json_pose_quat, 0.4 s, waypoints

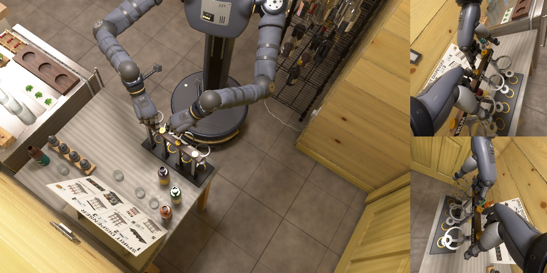R 611 -120 288, 0 0 -100, 70 72 0, 73, tips 15 -12 123, 11 107 122, 6 43 74, -10 40 66, -21 39 60. L 619 0 288, 0 0 -100, -48 88 0, 69, tips 15 12 123, 17 -99 126, 6 -44 74, -10 -40 66, -21 -39 60. Base. Camera 1161 193 1463, -41 -7 -91, -26 96 4
{"right": {"position": [0.611, -0.120, 0.288], "rotation": [0.002, 0.376, 0.927, -0.001], "gripper": 0.073, "thumb": [0.015, -0.012, 0.123], "index": [0.011, 0.107, 0.122], "middle": [0.006, 0.043, 0.074], "ring": [-0.010, 0.040, 0.066], "little": [-0.021, 0.039, 0.060]}, "left": {"position": [0.619, 0.000, 0.288], "rotation": [0.000, 0.246, -0.969, -0.001], "gripper": 0.069, "thumb": [0.015, 0.012, 0.123], "index": [0.017, -0.099, 0.126], "middle": [0.006, -0.044, 0.074], "ring": [-0.010, -0.040, 0.066], "little": [-0.021, -0.039, 0.060]}, "base": [0.000, 0.000, 0.000]}

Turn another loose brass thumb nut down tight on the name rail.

{"right": {"position": [0.593, -0.102, 0.287], "rotation": [-0.001, 0.369, 0.929, 0.000], "gripper": 0.071, "index": [0.019, 0.104, 0.124], "middle": [0.006, 0.044, 0.074], "little": [-0.022, 0.039, 0.059]}, "left": {"position": [0.635, -0.018, 0.287], "rotation": [-0.001, 0.248, -0.969, -0.001], "gripper": 0.073, "index": [0.014, -0.111, 0.121], "middle": [0.006, -0.044, 0.075], "little": [-0.021, -0.038, 0.060]}}
